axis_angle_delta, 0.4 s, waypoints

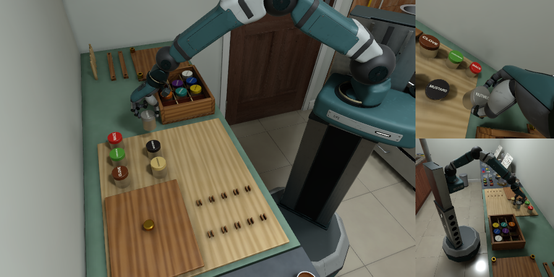R 400 -600 139, -8 5 -100, 53 -84 -9, 31, tips 15 15 125, 16 77 126, 6 44 69. Base. Camera 921 7 767, -60 -40 -70, -56 83 1

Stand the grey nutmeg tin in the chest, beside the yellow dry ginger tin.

position: -7.5 1.0 2.5; rotation: 0.04 0.01 -1.00 5.5; gripper: 1.6; thumb: 0.0 0.5 0.0; index: 0.0 -0.5 0.0; middle: 0.0 0.0 -0.1
base: 0.0 0.0 0.0
